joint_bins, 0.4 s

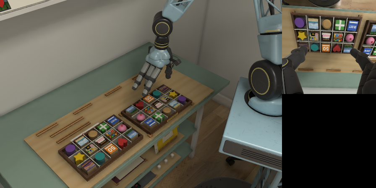R joints 48 26 39 133 -32 30 -53, 509 -107 194, 0 1 -100, 35 94 1, 114, tips 0 -69 176, 30 125 157, 0 68 178, -30 123 158. Torso joints 558. Base. Camera 170 917 987, 30 -72 -63, -92 -40 2

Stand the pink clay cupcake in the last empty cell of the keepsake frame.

133 125 131 128 132 133 122 201 128 128 128 128 128 128 128 128 128 128 128 128 128 128 128 128
